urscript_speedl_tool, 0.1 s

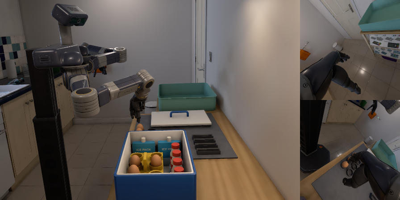R -86 428 1233, 0 100 -1, -34 1 94, 51, tips 15 14 125, 24 80 126, 6 80 125, -10 40 66, -21 39 60. L -403 340 2037, 0 100 0, -58 0 -81, 96, tips 15 12 123, 21 -106 124, 4 -106 125, -13 -107 122, -28 -104 102. Base. Camera 612, -1 27 96, 100 4 0

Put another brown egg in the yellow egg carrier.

speedl(in_tool([-0.073, 0.193, 0.110, -0.01, 0.00, -0.41]), a=5) # right
rq_move(119) # right
set_thumb([0.000, 0.000, 0.000]) # right
set_index([0.000, 0.000, 0.000]) # right
set_middle([0.000, 0.000, 0.000]) # right
set_ring([0.000, 0.000, 0.000]) # right
set_little([0.000, 0.000, 0.000]) # right
speedl(in_tool([0.000, 0.000, 0.000, 0.00, 0.00, 0.00]), a=5) # left
rq_move(0) # left
set_thumb([0.000, 0.000, 0.000]) # left
set_index([0.000, 0.000, 0.000]) # left
set_middle([0.000, 0.000, 0.000]) # left
set_ring([0.000, 0.000, 0.000]) # left
set_little([0.000, 0.000, 0.000]) # left
set_base([0.000, 0.000, 0.00])
